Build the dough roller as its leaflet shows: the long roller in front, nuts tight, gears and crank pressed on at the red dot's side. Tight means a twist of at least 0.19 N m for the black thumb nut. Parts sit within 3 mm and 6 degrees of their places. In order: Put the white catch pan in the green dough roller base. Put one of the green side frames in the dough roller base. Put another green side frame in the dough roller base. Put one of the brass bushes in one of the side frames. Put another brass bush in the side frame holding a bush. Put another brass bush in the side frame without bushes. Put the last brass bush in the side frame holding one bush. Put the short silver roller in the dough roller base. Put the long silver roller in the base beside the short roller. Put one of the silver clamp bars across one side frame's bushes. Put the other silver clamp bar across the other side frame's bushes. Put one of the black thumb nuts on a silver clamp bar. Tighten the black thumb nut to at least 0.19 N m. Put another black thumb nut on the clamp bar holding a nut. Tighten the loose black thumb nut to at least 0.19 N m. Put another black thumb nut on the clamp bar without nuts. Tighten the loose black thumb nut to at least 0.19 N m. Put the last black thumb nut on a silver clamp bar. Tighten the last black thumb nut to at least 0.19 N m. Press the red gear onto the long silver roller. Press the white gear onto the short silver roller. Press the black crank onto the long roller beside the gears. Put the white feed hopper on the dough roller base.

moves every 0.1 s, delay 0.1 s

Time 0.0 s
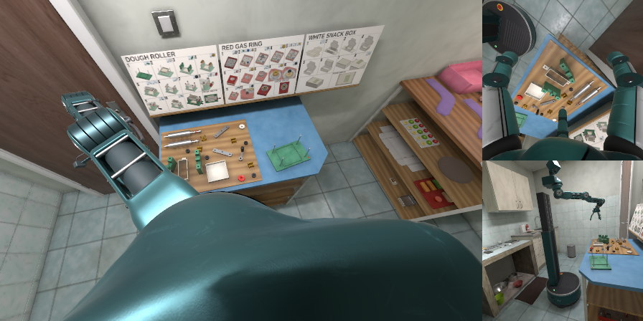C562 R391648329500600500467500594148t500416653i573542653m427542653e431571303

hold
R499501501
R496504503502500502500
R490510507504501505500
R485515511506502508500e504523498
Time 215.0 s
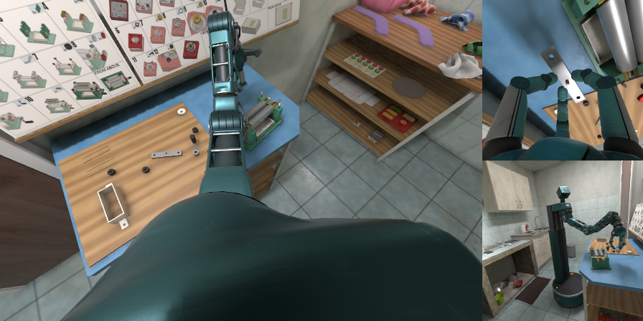C562 R491618400500600499467499406024t500482651i522513654m485508652e489592325

hold
hold
R504498499500504500500
R507496498500508500500
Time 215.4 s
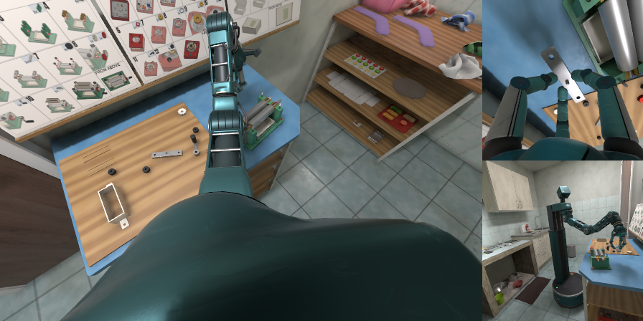C562 R491618400501600499468500405024t500482651i522513654m485508652e489592325

R511493497500512500500
R514491496500515500500
R516490496500517500500
R517490496500518500500
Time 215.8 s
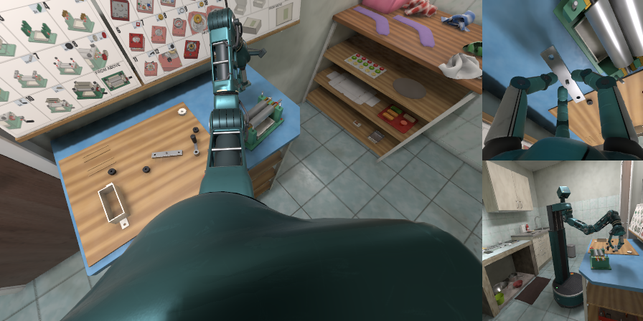C562 R495616399500600499454500411024t500482651i522513654m485508652e490591326

R517491495500519500500
R517492495500519499500
R517494496500518499500
R516497496500517500500
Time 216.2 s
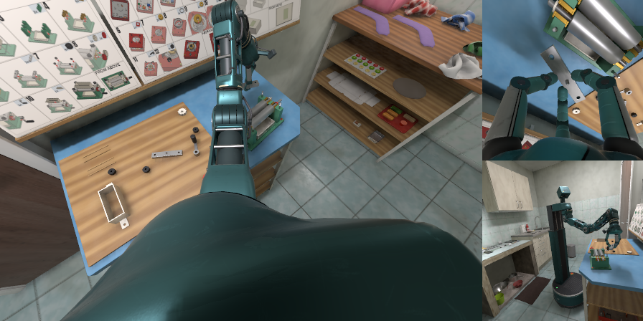C562 R502613397500600500432500427024t500482651i522513654m485508652e492588327

R516498495500518500500
R516498496500518500500
R516498496500518500500
R516499495499517500500
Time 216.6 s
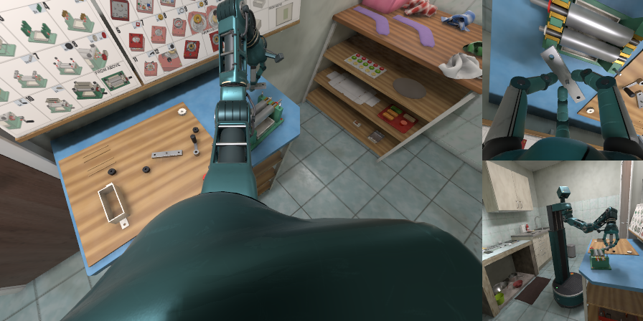C562 R509612395500600500416500446024t500482651i522513654m485508652e494585327

R516500495499517499500
R516500496500517499500
R516500496500518500500
R516500496500518500500
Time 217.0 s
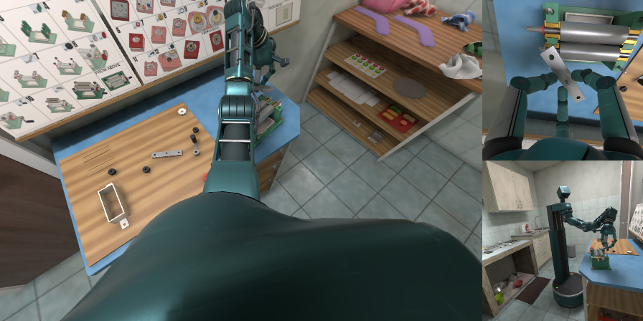C562 R516612393500600500405500469024t500482651i522513654m485508652e497582328

R516500496500517500500
R516500496500517500500
R515501495500517500500
R515501496500517500500
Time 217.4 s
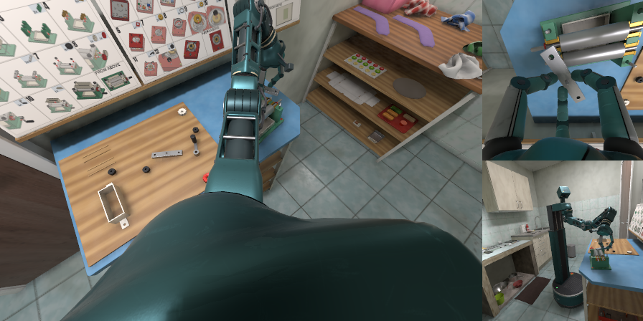C562 R522612392500600500400500493024t500482651i522513654m485508652e500578329

R516504495500517500500
R516507496500517500500
R511512497500512500500
R505513498500506500500
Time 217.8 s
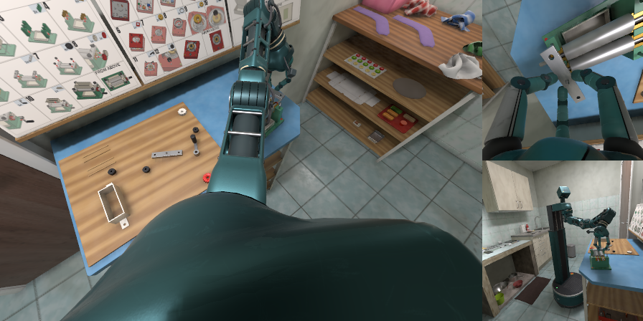C562 R529614390500600500402500518024t500482651i522513654m485508652e504574330

R501509499
hold
hold
hold
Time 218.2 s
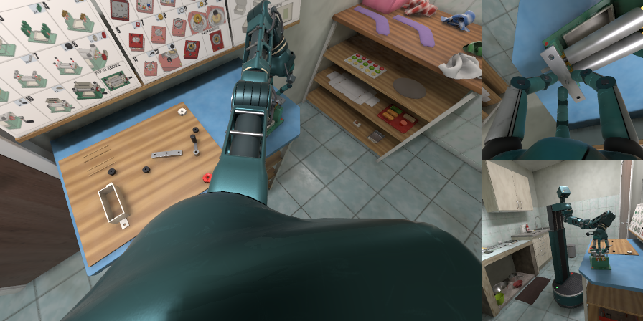C562 R530617389500600500403500523024t500482651i522513654m485508652e505574330

hold
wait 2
R502500503498501501500
R502500503497501503500
R502500501
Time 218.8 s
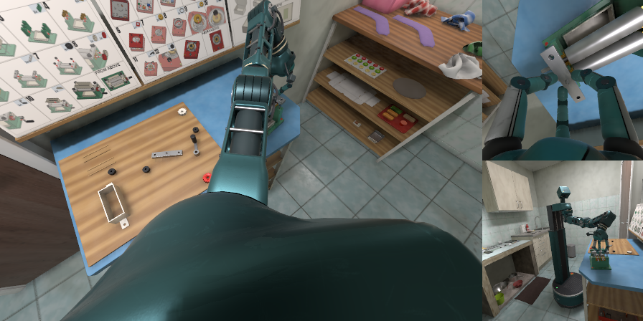C562 R531618390499600498403499524024t500482651i522513654m485508652e505571330

R500503499
R499504500
R499504500
R500503500
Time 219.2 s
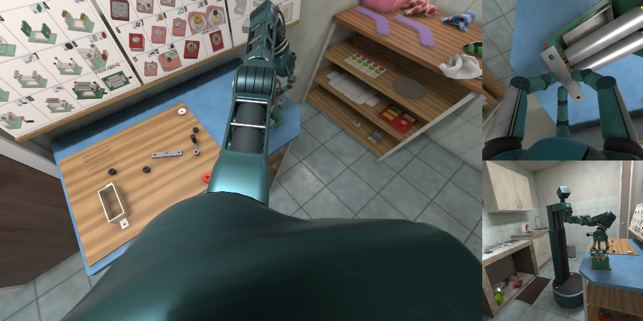C562 R531619390497600497403498524024t500482651i522513654m485508652e506565331

R500503500
R500502500
hold
hold
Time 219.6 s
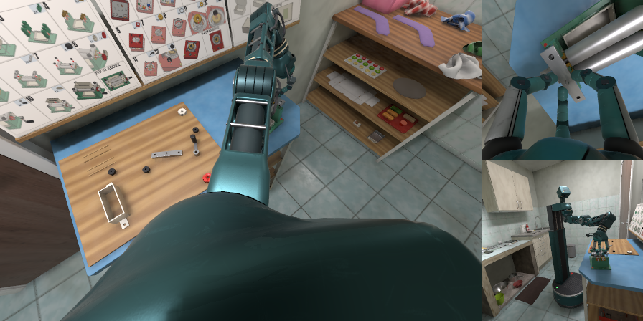C562 R531620390497600497403498524024t500482651i522513654m485508652e506566331

hold
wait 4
R500504499
R500508499
R500511500
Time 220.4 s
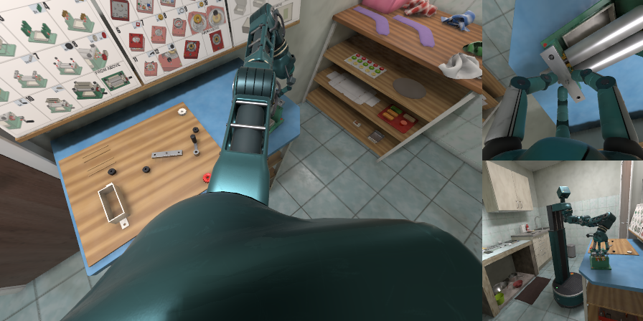C562 R531621390497600497403498524024t500482651i522513654m485508652e506567331

R500511500
R500509500
R500510500
hold
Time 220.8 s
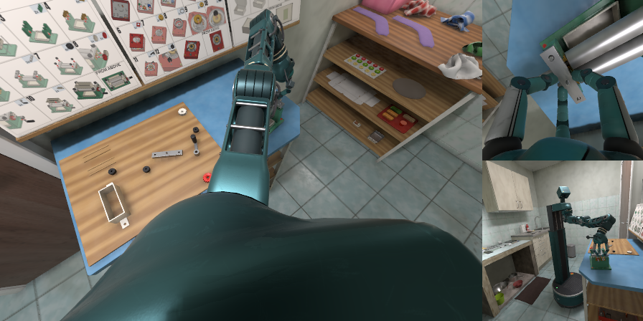C561 R531624391497600498403498524022t500483651i522513653m486508651e506568331

hold
hold
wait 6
R500502500500500500500
R500497500501501500500
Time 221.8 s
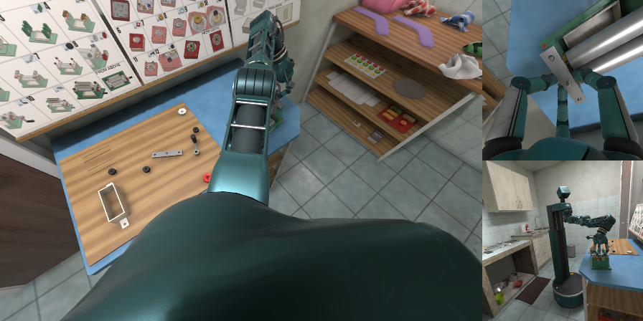C561 R531624391497600498403498524021t500484650i522513653m487507650e506567331

R500497501
hold
R499501500
R500504499
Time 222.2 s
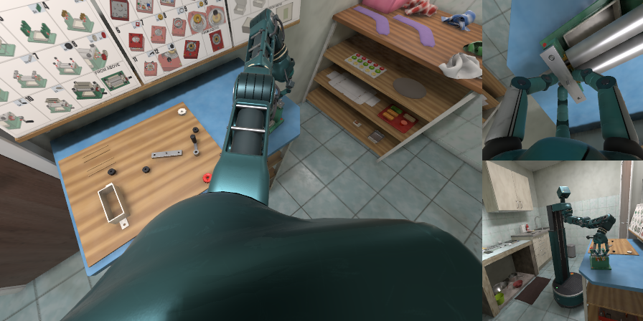C562 R531623390497600499403497525022t500484651i523513654m487507651e506569330

R500506499
R500506500
hold
hold
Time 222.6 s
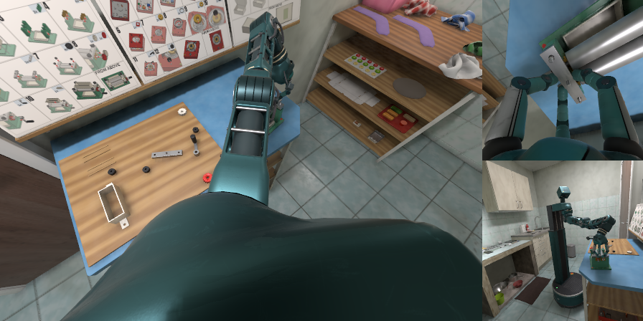C562 R531625390497600499403497525022t500484651i523513654m487507651e506571330

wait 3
Rt500501499i488493495m504498498
Rt500495501i494497497m497501500
Rt500489501i501500498m490506501
Rt500488502i503502499m488507502
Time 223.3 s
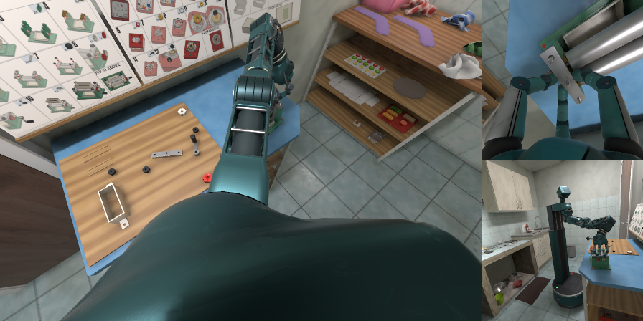C562 R531626390497600499403497525023t500482651i522513654m486508651e506571330

Rt500491501i503502499m489506501
Rt500496501i503502500m494503501
Rt500499500m498501500
Ri502501500
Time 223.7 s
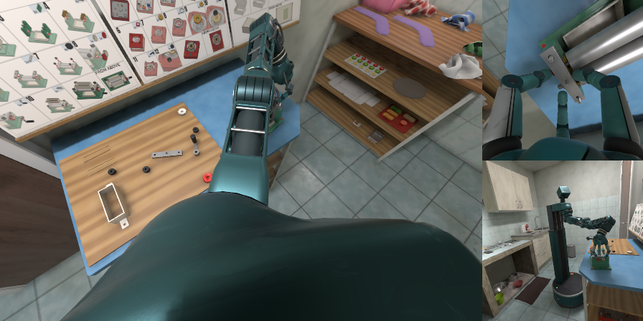C562 R531626390497600499403497525042t500470652i525514652m474515652e506571330

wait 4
Ri500500501
hold
hold
R500497500
R500493500
R500490500i499500500
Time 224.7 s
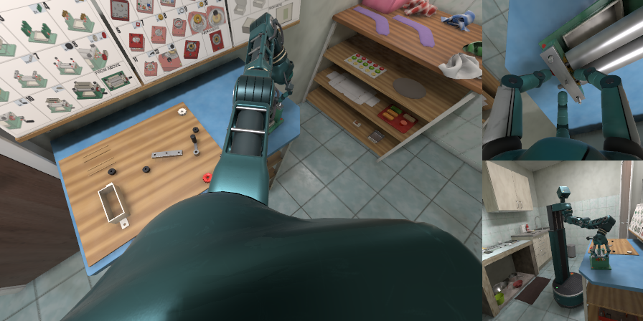C562 R531625390497600499403497525043t500470652i526515653m474515652e506571330

R500490500
R500494500
hold
R500500500
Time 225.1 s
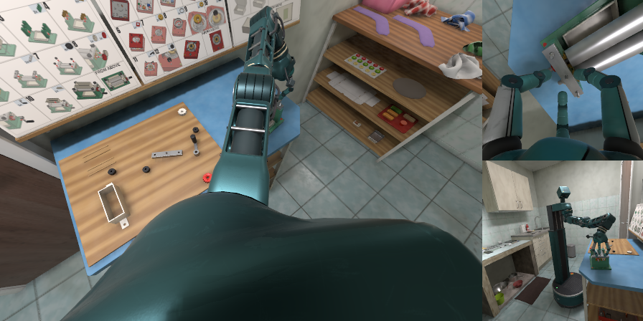C562 R531622390497600499403497525043t500470652i526515653m474515652e506570330

hold
hold
hold
R500497500
R500492500e500491500
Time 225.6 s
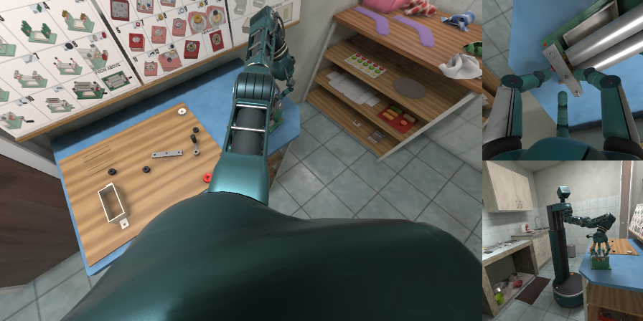C562 R531622390497600499403497525043t500470652i526515653m474515652e506569330

R500486500e500485500
R500481500e500480500
R500477499e500479500
R500471500e500475500
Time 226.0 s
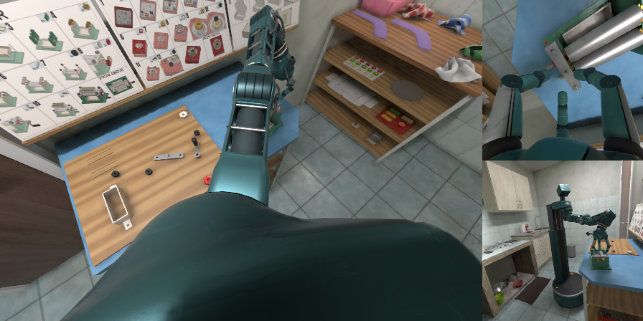C562 R531621390497600499403497525043t500470652i526515653m474515652e506570330

R500473500e500475500
R500477500e500476500
R500477500e500476500
R499478500e500478500
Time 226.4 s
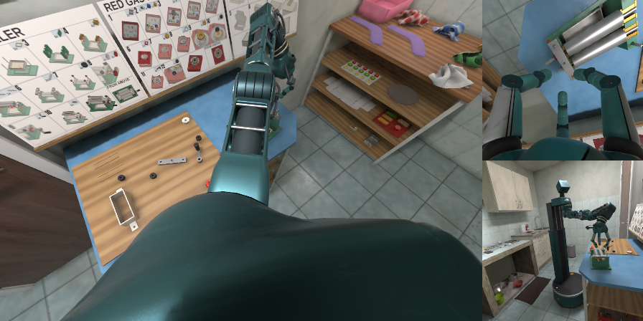C562 R531620390497600499403497525043t500470652i526515653m474515652e506570330

R499478500e500478500
R500476499e500477500
R500475500e501476500
R500478500e501478500
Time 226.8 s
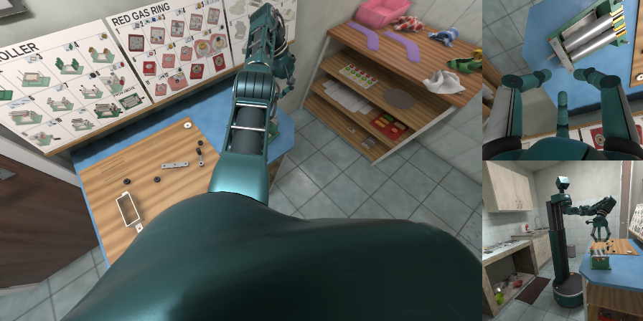C562 R531620390497600499403497525043t500470652i526515653m474515652e506570330

R500480500e500478500
R500478500e500477500
R500476500e500476500
R500475500e500476500
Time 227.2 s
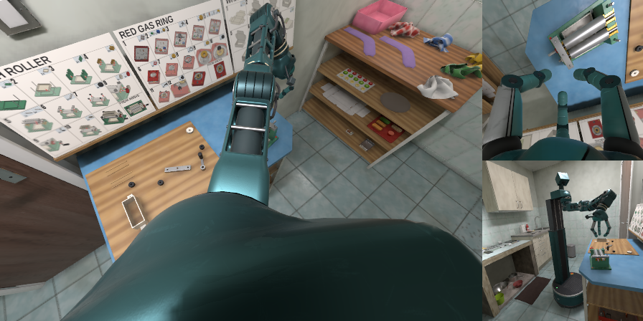C562 R531620390497600499403497525043t500470652i526515653m474515652e506570330

R500478499e500478500
R500478500e500478500
R500480500e500479500
R500482500e500479500
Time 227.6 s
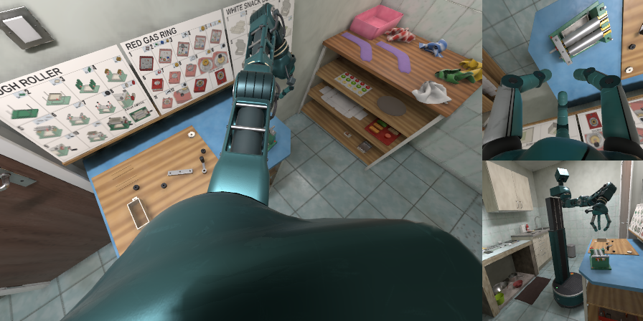C562 R531620390497600499403497525043t500470652i526515653m474515652e506570330

R500487500e500484500
R500493500e500491500
hold
hold
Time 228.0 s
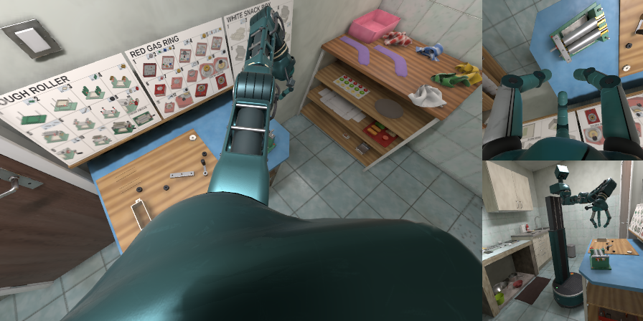C562 R531622390497600499403497525043t500470652i526515653m474515652e506569330

R499500500t500499500
R494502497500497500500t500497500i502501499m498501500
R488506494500494500500
R479513489500489500500i502501500
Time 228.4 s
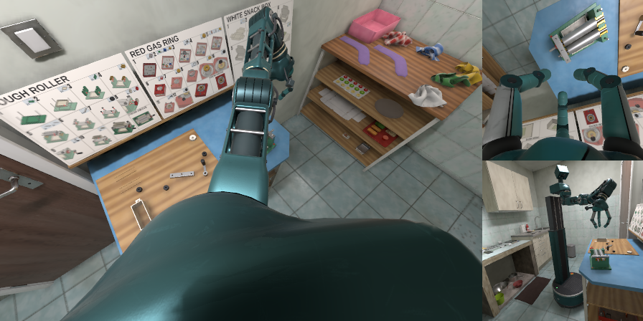C562 R529622390497600499403497522045t500469652i526515652m473515652e505572330

R472516485500485500500
R470518483500484500500
R472516485500485500500
R474516486500486500500
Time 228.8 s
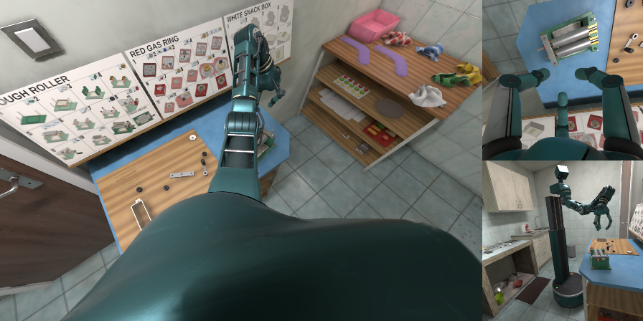C562 R519629384497600499400498503048t500468652i528516653m472516652e500593324

R474516487500486500500
R473516487500485500500
R472516486500485500500
R472517485500485500500
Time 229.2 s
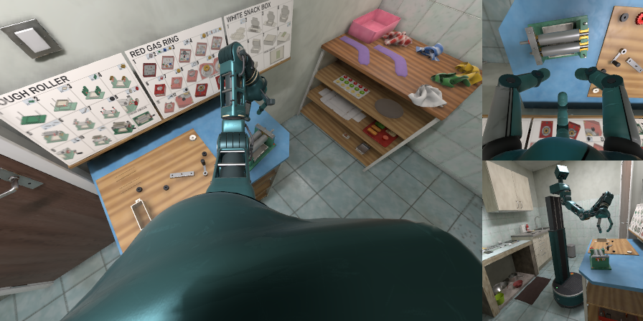C562 R507635379498600499402498482048t500468652i528516653m472516652e493606318

R471517485500485501500
R472516486500485501500
R473515486500485500500
R474515487500485500500
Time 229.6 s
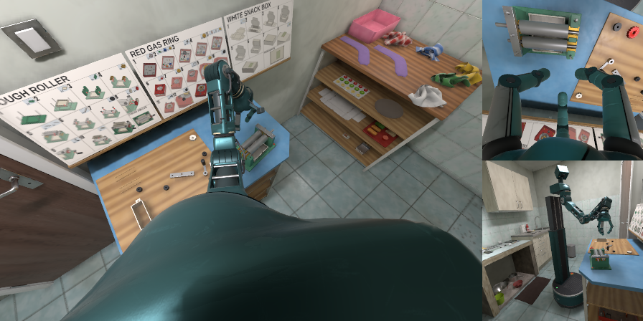C562 R496642373498600499408498461048t500468652i528516653m472516652e488615310

R474516487500486500500
R474516487500486500500
R473516486500486500500
R472516486501485500500
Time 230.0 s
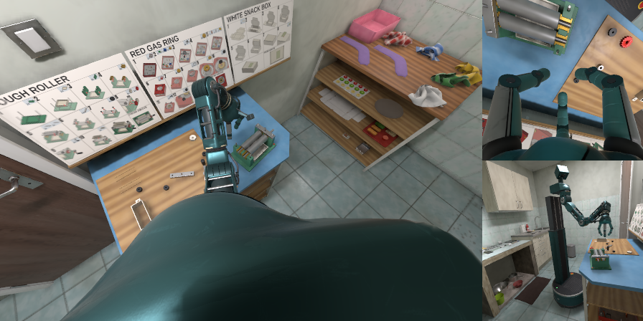C562 R485649367499600498418498443048t500468652i528516653m472516652e483622303

R471517485500484500500
R472517485500484501500
R473516485500485501500
R474516486500486500500
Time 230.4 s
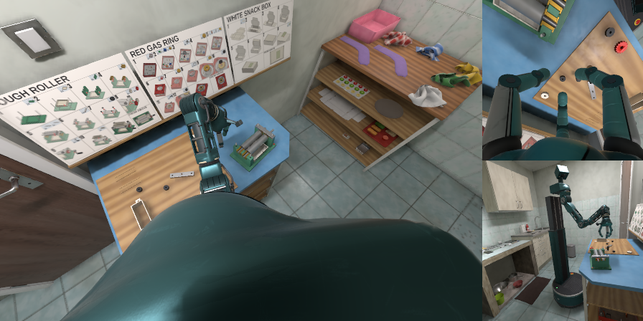C562 R473656361499600499433498426048t500468652i528516653m472516652e480628294

R474515487500486500500
R473515487501486500500
R473516486501486501500
R473517486500485501500
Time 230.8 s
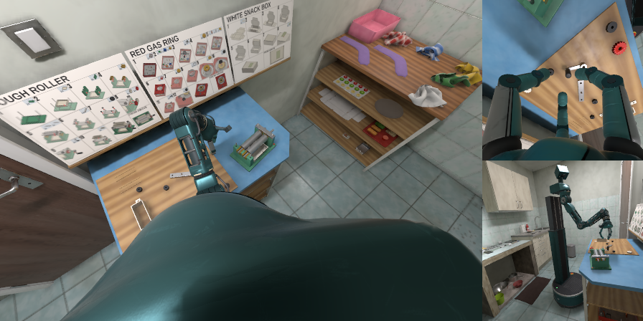C562 R461663355499600499451499413048t500468652i528516653m472516652e477633285

R472517486500485500500
R472517485500485500500
R472517485500485500500
R473516486500485500500
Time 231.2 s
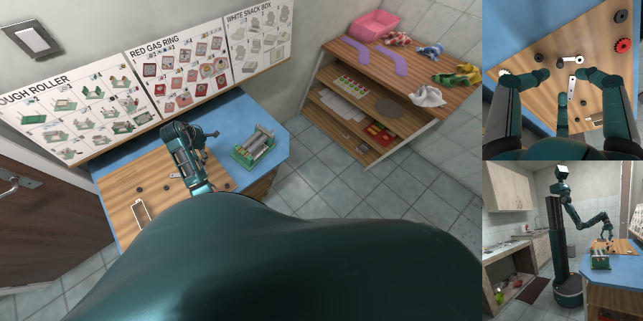C562 R451669350500600499468499405048t500468652i528516653m472516652e475635281

R474515487501486501500
R474515487501486501500
R474516486500486500500
R471517485500484500500
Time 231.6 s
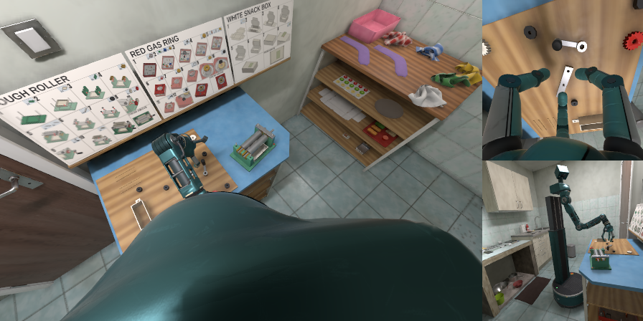C562 R440676344500600500489500401048t500468652i528516653m472516652e474637275

R470517485500484501500
R476514487500487501500
R484510491500491501500
R492505496501495500500
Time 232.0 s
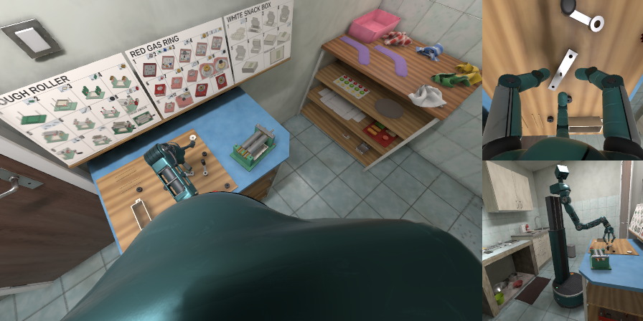C562 R429682339500600500509500400048t500468652i528516653m472516652e473638272

hold
hold
hold
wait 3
R499506498
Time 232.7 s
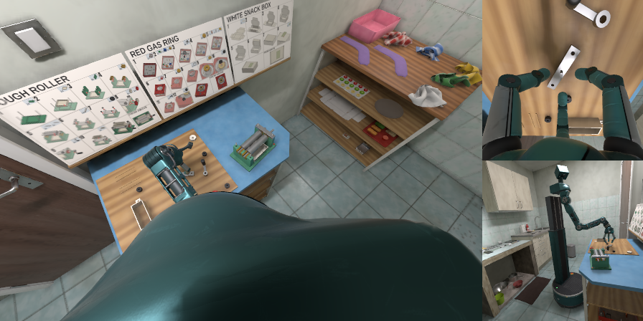C562 R428683338500600500512500401048t500468652i528516653m472516652e472638271

R497514496499501500500
R497524496
R498528497
R499525498
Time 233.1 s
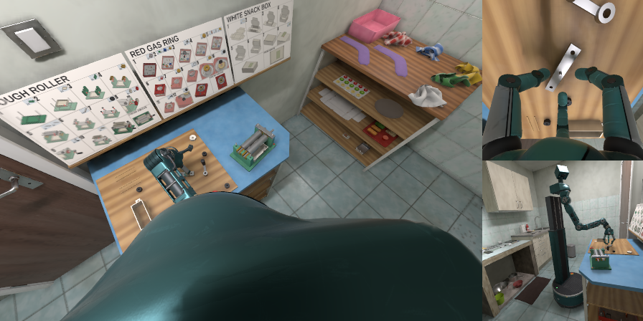C562 R427688337500600499511499401048t500468652i528516653m472516652e472638271

R500517499
R500508500
hold
hold
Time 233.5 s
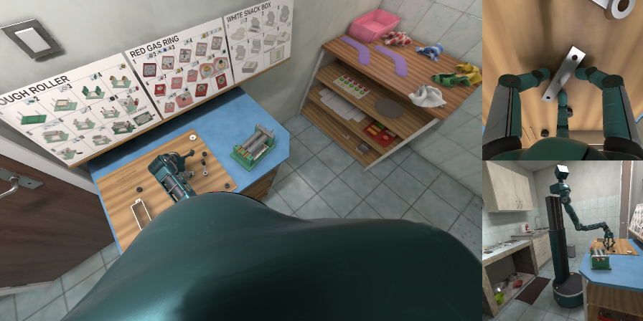C562 R427696336500600499511499401048t500468652i528516653m472516652e473638270

Rt500502500i497498500m502499500
Rt500508500i492496500m507496500
Rt500512500i489494500m510494500
Rt500512500i489494500m510494500
Rt500501500i497498499m502499499
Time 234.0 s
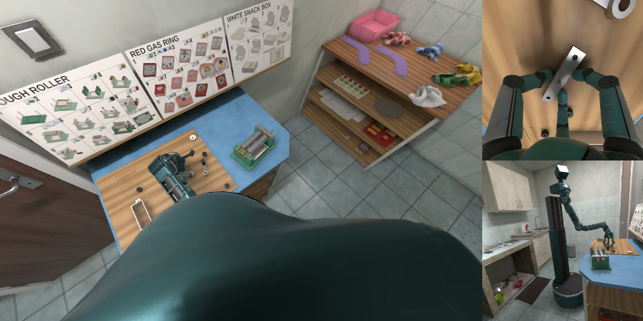C562 R427696337500600500511500401034t500475652i522512653m478513653e473638270

Rt500503497i495497496m504497497
Rt500506496i493496495m507496496
Ri495497497m505497497
Rt500508497i495497498m505496498
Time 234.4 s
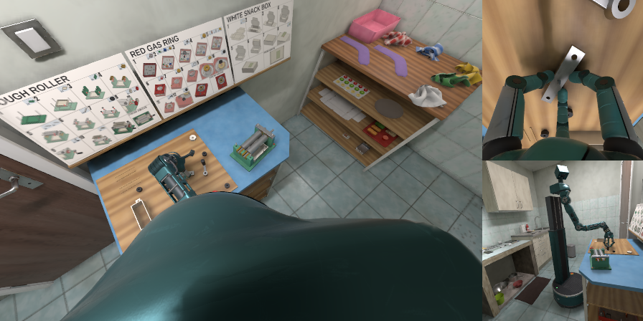C562 R427696336500600499511499401028t500475652i517510651m481511651e473639270

Rm504497499
Ri496497499m504497499
R500500500i496496499m504496499
Ri496496498m504496498
